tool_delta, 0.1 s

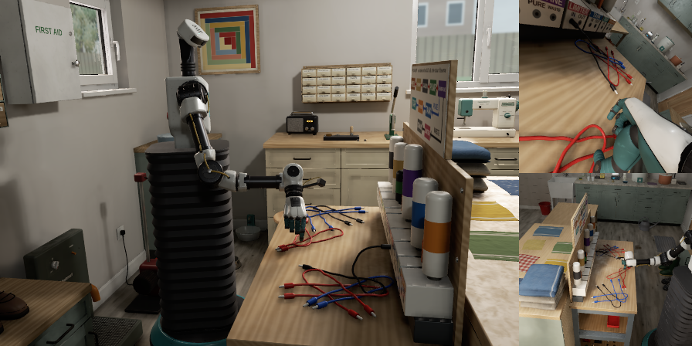R 122 553 1424, 0 100 0, -1 0 -100, 38, tips 15 10 114, 15 84 115, 7 43 74, -10 41 66, -22 40 59. Base. Camera 593, -1 22 98, 100 4 0

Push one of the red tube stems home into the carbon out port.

R503489500499502489483t502512492i502488493m500500499l500500500 B500500500
